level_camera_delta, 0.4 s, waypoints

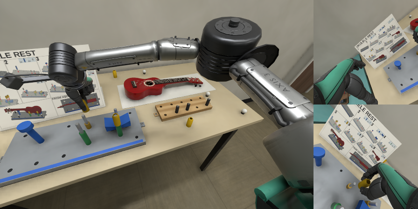R -252 325 333, 1 100 -2, -49 2 87, 16, tips 14 30 125, 24 60 126, 6 62 125, -10 43 56, -22 42 51. L -526 147 139, 1 100 0, 34 0 -94, 96, tips 15 12 123, 21 -106 124, 4 -106 125, -13 -107 122, -28 -104 102. Base. Head -20 36. Camera 472, 3 68 73, 100 -5 0

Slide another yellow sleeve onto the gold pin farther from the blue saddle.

R488513493500499501485t502512497i498491497m500495498r500499500l501499501 L501500500 B500500500
